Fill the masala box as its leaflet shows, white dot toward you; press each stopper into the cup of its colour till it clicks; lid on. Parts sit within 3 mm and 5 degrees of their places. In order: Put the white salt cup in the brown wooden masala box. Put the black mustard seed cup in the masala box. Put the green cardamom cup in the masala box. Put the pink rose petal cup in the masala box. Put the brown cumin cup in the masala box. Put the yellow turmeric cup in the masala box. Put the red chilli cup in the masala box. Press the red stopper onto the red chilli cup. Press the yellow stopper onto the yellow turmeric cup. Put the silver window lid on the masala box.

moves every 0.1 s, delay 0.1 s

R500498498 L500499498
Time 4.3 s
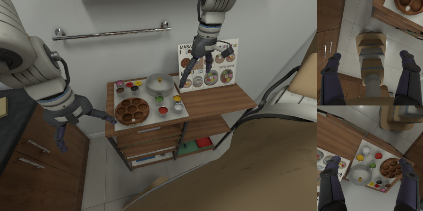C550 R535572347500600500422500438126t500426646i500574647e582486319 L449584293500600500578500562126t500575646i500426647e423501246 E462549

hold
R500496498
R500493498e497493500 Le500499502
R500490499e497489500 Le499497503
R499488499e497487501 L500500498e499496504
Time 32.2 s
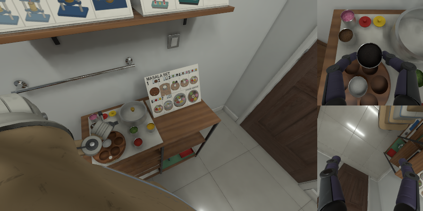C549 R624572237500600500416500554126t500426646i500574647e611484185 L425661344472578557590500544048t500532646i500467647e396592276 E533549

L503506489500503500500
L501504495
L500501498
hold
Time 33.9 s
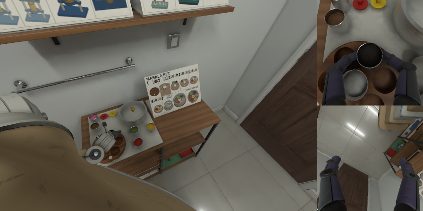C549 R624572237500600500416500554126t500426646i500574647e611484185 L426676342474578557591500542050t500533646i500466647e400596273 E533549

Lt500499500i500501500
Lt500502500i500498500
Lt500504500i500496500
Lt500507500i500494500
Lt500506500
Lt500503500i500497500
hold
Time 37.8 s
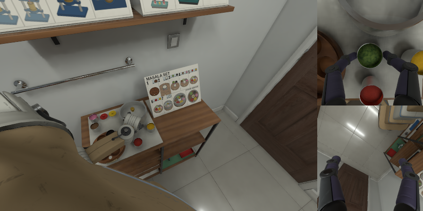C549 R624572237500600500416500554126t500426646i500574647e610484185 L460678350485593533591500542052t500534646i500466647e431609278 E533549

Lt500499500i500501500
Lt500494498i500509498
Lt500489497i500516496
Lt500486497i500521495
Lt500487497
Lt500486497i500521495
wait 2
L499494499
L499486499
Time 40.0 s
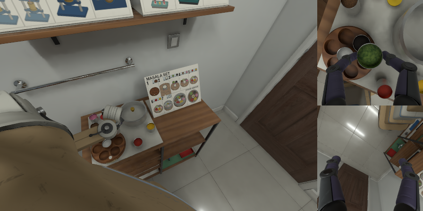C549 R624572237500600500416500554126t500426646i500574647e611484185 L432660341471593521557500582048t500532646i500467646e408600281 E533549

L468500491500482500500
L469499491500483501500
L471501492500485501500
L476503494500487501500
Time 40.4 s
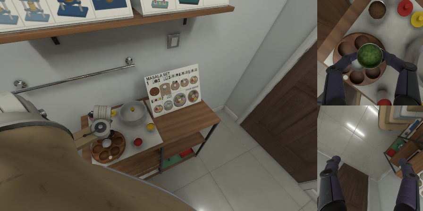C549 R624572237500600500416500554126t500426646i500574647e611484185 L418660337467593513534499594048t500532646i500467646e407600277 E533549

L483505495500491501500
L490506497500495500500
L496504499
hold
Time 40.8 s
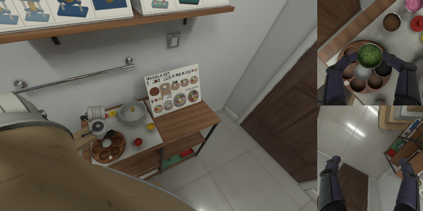C549 R624572237500600500416500554126t500426646i500574647e611484185 L412663336466594508522500598048t500532646i500467646e410602275 E533549

L500499499500500501500
hold
hold
L499504499
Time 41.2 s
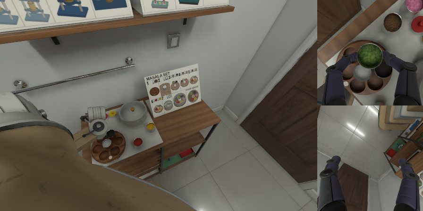C549 R624572237500600500416500554126t500426646i500574647e611484185 L412663336465593508522500597048t500532646i500467646e409602275 E533549

L498510499
L499516499
L499519500
L500516500
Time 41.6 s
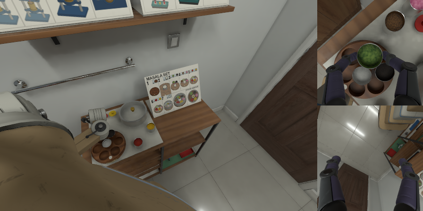C549 R624572237500600500416500554126t500426646i500574647e611484185 L412669336465593508522500598048t500532646i500467646e418606272 E533549

L500512499
L499509499
L498508499
L499505499
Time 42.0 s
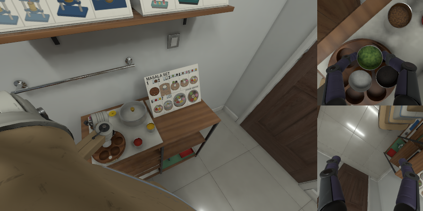C549 R624572237500600500416500554126t500426646i500574647e611484185 L411675336465593508522500598047t500532646i500468646e424608271 E533549

hold
hold
Lt500490498i500516497
Lt500497499i500505499
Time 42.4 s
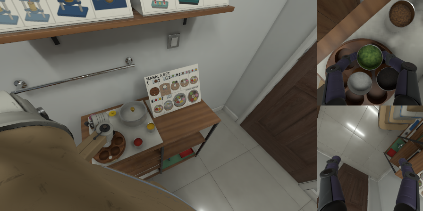C549 R624572237500600500416500554126t500426646i500574647e611484185 L411675336465593508522500597048t500532646i500467646e425608270 E533549

Lt500501500i500499500
Lt500503500i500497500
Lt500505500i500495500
Lt500506500i500494500
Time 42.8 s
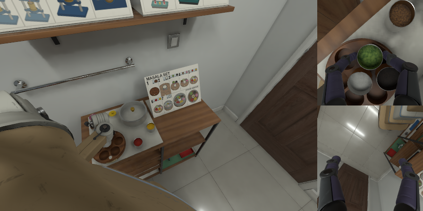C549 R624572237500600500416500554126t500426646i500574647e611484185 L412675335465593508522500597054t500535646i500465646e425608270 E533549

Li500496500
hold
L499498500
L499493500
L499487500t500502500i500498500
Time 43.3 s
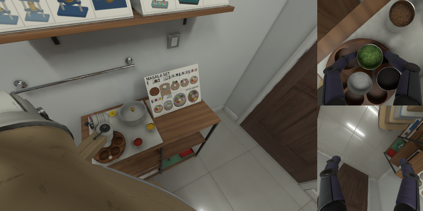C549 R624572237500600500416500554126t500426646i500574647e611484185 L411675336465593508522500597062t500540646i500461646e424608271 E533549

L497479504
L492473511500501500500t500502500i500498500
L484479524499503500500
L476489537499504499500
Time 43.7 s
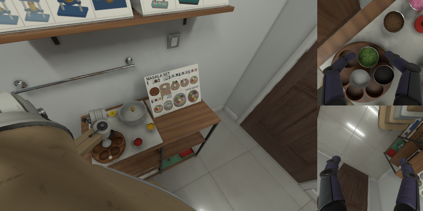C549 R624572237500600500416500554126t500426646i500574647e611484185 L409666340464593509524500597066t500542646i500459646e416605277 E533549

L473497541500504499500e526505525
L472499543500504500500
L472499542501504501500
L473499540501504501500
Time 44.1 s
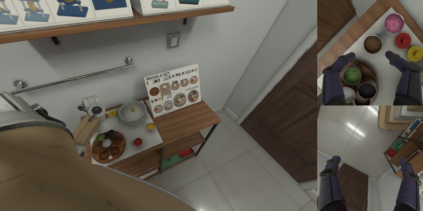C549 R624572237500600500416500554126t500426646i500574647e611484184 L397665358466594509529501596066t500542646i500459646e426605291 E533549

L476500537501504500500
L479502533501504500500
L486505522
L493506510
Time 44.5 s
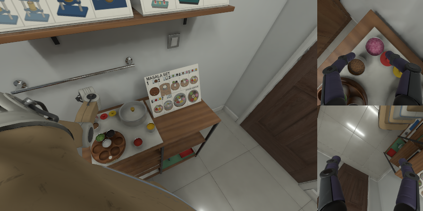C549 R624572237500600500416500554126t500426646i500574647e611484184 L387666373466594511534501594066t500542646i500459646e428599305 E533549

L498503503
hold
L500499499501501500500
hold
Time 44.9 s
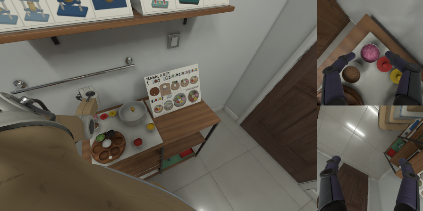C549 R624572237500600500416500554126t500426646i500574647e611484184 L386668375466593512535500594066t500542646i500459646e428598307 E533549

hold
L501503498
L502508498
L502515499
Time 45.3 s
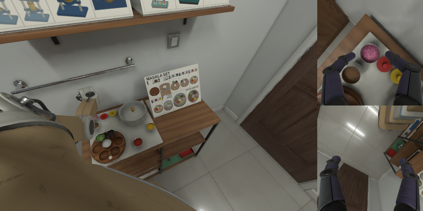C549 R624572237500600500416500554126t500426646i500574647e611484184 L386669375466593513535500594066t500542646i500459646e428598307 E533549

L501519498
L501517499
L501510499
L500504499
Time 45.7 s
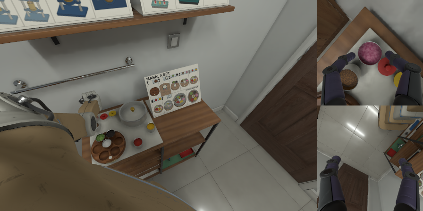C549 R624572237500600500416500554126t500426646i500574647e611484184 L387677374466593512535500594066t500542646i500459646e429596310 E533549

hold
hold
Lt500495500i500505500
hold
L500499498t500495500i500505500
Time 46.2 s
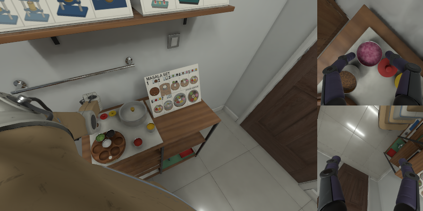C549 R624572237500600500416500554126t500426646i500574647e611484184 L387678375466593513535500594062t500540646i500461646e429596310 E533549

Lt500495500i500505500
Lt500495500i500505500
Lt500495500i500505500
Lt500495500i500501500
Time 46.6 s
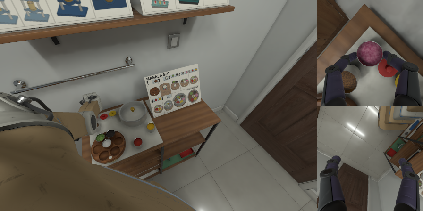C549 R624572237500600500416500554126t500426646i500574647e611484184 L387678374466593513535500594050t500533646i500466646e429596310 E533549

Lt500496499i500506499
Lt500491498i500514497
Lt500487497i500522495
Li500521495
Lt500486497i500521495
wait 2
L500492499
L500485499
L503475497e497507487
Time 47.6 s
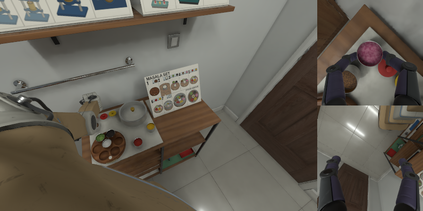C549 R624572237500600500416500554126t500426646i500574647e611484184 L387676374466593513535500594048t500532646i500468646e429597308 E533549

L507466493
L517465484500501500500
L528471475500502500500
L536483469499503500500
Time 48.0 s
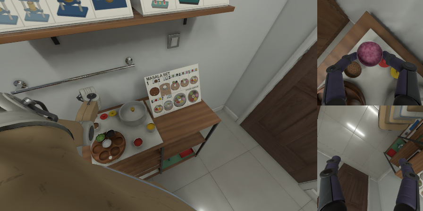C549 R624572237500600500416500554126t500426646i500574647e611484184 L393663370466593514536499593048t500532646i500468646e427603296 E533549

L539494467499503500500
L541498466499502500500
L541499466499502499500
L540500466499503499500
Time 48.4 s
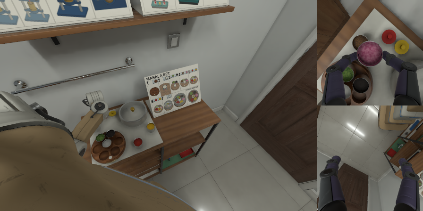C549 R624572237500600500416500554126t500426646i500574647e611484185 L410660357466593515540499592048t500532646i500468646e419605285 E533549

L540500465499503499500e475492492
L539500465499503499500e477489500
L538500466e482489508
L536502469499502500500e489492511
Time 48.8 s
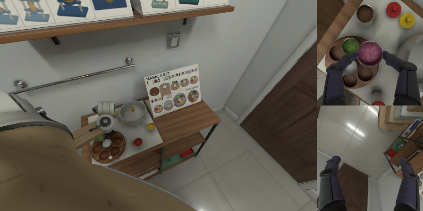C549 R624572237500600500416500554126t500426646i500574647e611484185 L427660343467593517545499589048t500532646i500468646e408600284 E533549

L531504473499502500500e496495510
L520505482499501499500e502500505
L510505490
L504503495
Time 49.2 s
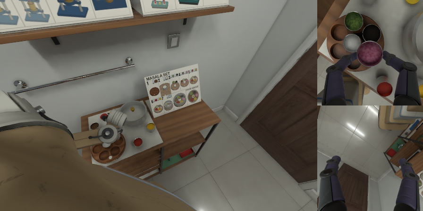C549 R624572237500600500416500554126t500426646i500574647e611484185 L439662333467593517546500589048t500532646i500468646e407598287 E533549

L501500498500501499500
hold
hold
L500505499
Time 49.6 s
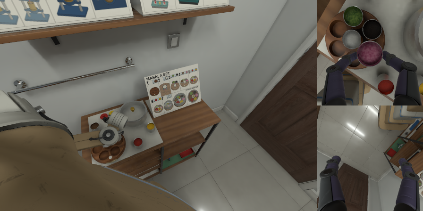C549 R624572237500600500416500554126t500426646i500574647e611484185 L440663332468593517547500588048t500532646i500468646e408599286 E533549

L500511499
L499517499
L499520499
L499516499e518509491
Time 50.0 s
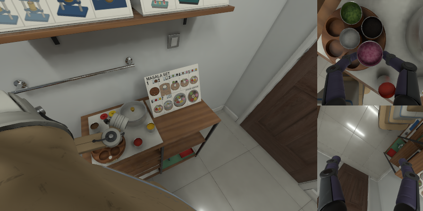C549 R624572237500600500416500554126t500426646i500574647e611484185 L440669332468593517547500588048t500532646i500468646e413603281 E533549

L499512499
L500509500
L500507499
L499503499
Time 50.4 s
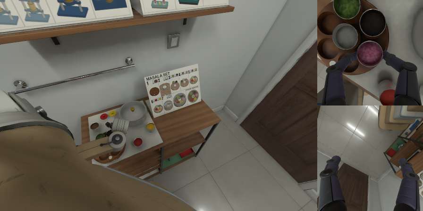C549 R624572237500600500416500554126t500426646i500574647e611484185 L440675332468593517547500588048t500532646i500468646e419606278 E533549

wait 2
L499500500t500489498i500515497
Lt500496499i500505499
Lt500501500i500499500
Lt500503500i500497500
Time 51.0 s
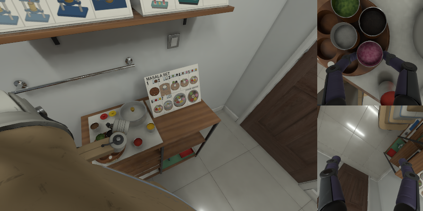C549 R624572237500600500416500554126t500426646i500574647e611484185 L439676332468593517547500588052t500534646i500466646e419606277 E533549

Lt500505500i500496500
Lt500507500i500494500
Lt500505500i500496500
Lt500502500
L500498499
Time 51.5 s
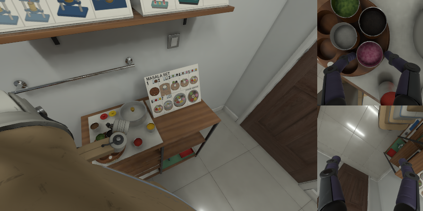C549 R624572237500600500416500554126t500426646i500574647e611484185 L439676332468593517547500588062t500540646i500461646e419606277 E533549

L500492499
L498485500t500502500i500497500
L494475503501501501500
L487468506501503502500t500502500
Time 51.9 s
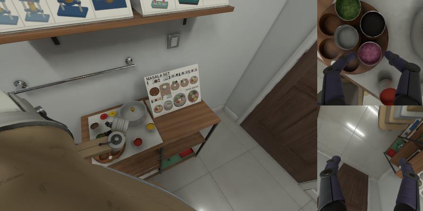C549 R624572237500600500416500554126t500426646i500574647e611484185 L439670333468593518548499588065t500541646i500459646e412602284 E533549

L472475514502507505500
L460489521504510507500
L455497524505512508500
L453499525506512508500
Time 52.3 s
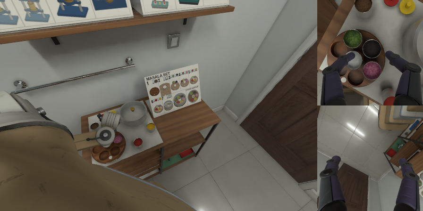C549 R624572237500600500416500554126t500426646i500574647e611484185 L424663341463589527560500580067t500542646i500458646e406599280 E533549

L451499525507513508500
L449500523508513509500e519511457
L452504520508511508500e511504472
L460507518508510506500e505501485
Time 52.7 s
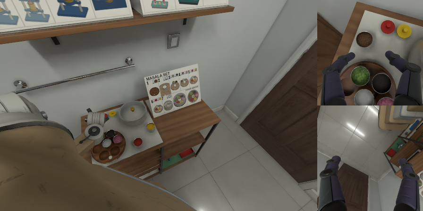C549 R624572237500600500416500554126t500426646i500574647e611484185 L403664352459581542573501569067t500542646i500458646e414604264 E533549

L475510511505507503500
L489511504503504501500
L497507500
hold
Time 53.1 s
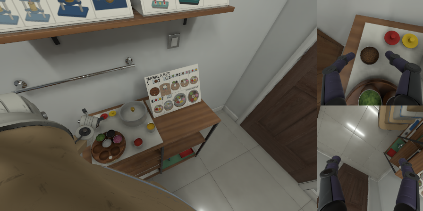C549 R624572237500600500416500554126t500426646i500574647e611484185 L396668356460578548577500564067t500542646i500458646e415604263 E533549

hold
L499499499
L499500499
L499504499
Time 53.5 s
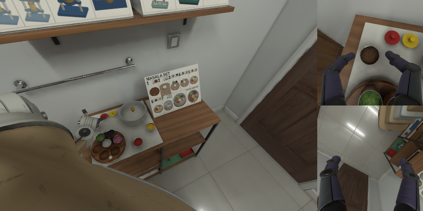C549 R624572237500600500416500554126t500426646i500574647e611484185 L396668355460578549577500563067t500542646i500458646e415604262 E533549

L498508500
L498515500
L498520499
L499517499
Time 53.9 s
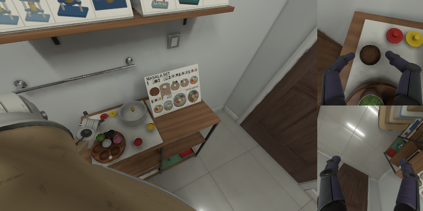C549 R624572237500600500416500554126t500426646i500574647e611484185 L396675355460578549577500563067t500542646i500458646e417605264 E533549

L500511499
L500505499
hold
hold
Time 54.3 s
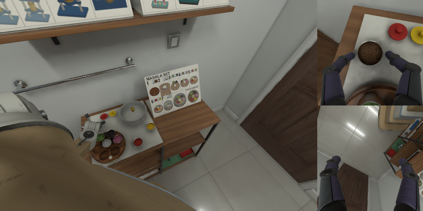C549 R624572237500600500416500554126t500426646i500574647e611484185 L396678355460578549577500563067t500542646i500458646e418606265 E533549

Lt500495500i500505500
hold
Lt500495500i500505500
Lt500495500i500505500
Lt500495500i500505500
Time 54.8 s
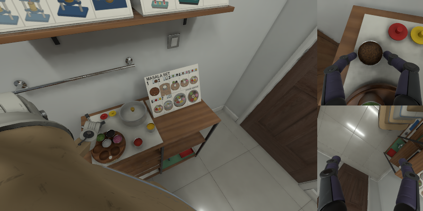C549 R624572237500600500416500554126t500426646i500574647e611484185 L396678355460578549577500563056t500536646i500464646e418606265 E533549

Lt500495500i500505500
Lt500501500i500505500
Lt500497500i500504500
Lt500492498i500511498
Lt500486497i500517496
Lt500485496i500519495
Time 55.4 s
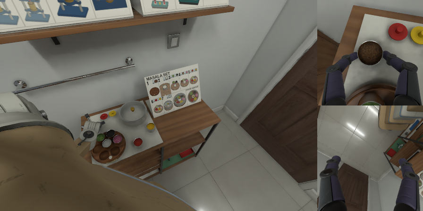C549 R624572237500600500416500554126t500426646i500574647e611484185 L396678355460578549577500563049t500533646i500467646e418606265 E533549

Lt500485497i500520495
hold
Li500521495
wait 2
L500494500e496499500
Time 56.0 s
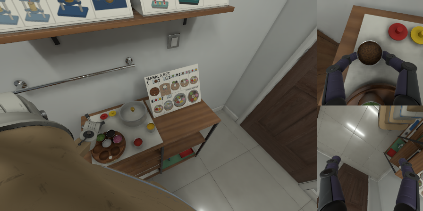C549 R624572237500600500416500554126t500426646i500574647e611484185 L396678355460578549577500563048t500532646i500467646e418606265 E533549

L500487499e493498497
L500475498500501500500e491496492
L500466495500503500500e489494487
L503466488500508500500e487491476
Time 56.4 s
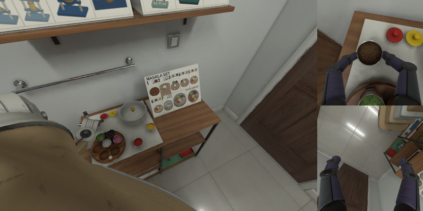C549 R624572237500600500416500554126t500426646i500574647e611484185 L396668354461578549579500562048t500532646i500467646e414604261 E533549

L506471480500513500500e487488468
L506481476500516500500
L506493475501517500500
L507498475501517500500
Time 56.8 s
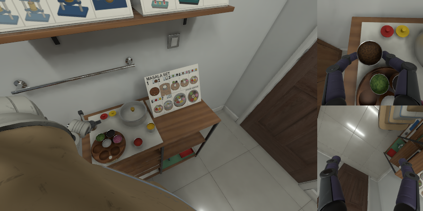C549 R624572237500600500416500554126t500426646i500574647e611484185 L399660346473578557590500543048t500532646i500467646e409598247 E533549

L508500475500517500500
L508500475500518499500
L507500474500518499500
L507499475500517500500
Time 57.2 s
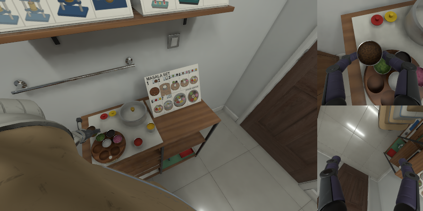C549 R624572237500600500416500554126t500426646i500574647e611484185 L403660335488578562598500518048t500532646i500467646e404589236 E533549

L507499475500517500500e484476486
L508500475500517499500
L507500475500517499500
L506501477500516499500e494485490
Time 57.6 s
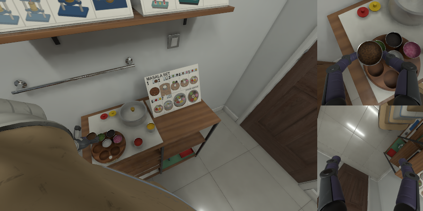C549 R625572237500600500416500554126t500426646i500574647e611484185 L407660324504578563600500493048t500532646i500467646e398579231 E533549

L505503482500513500500e501494492
L503506488500509500500e502499496
L502507493500505500500
L501504497
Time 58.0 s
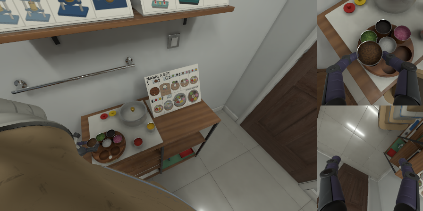C549 R624572237500600500416500554126t500426646i500574647e611484185 L410663319513578562598500478048t500532646i500467646e399578228 E533549

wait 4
L499499500
hold
hold
L500499500
hold
hold
L500505500
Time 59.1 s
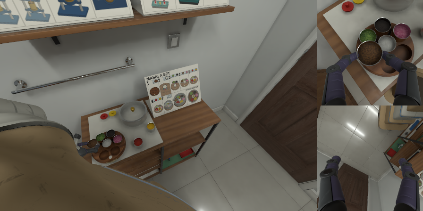C549 R624572237500600500416500554126t500426646i500574647e611484185 L410663319514578562598500478048t500532646i500467646e399578229 E533549

L501511500
L501516500
L500519499
L500517499
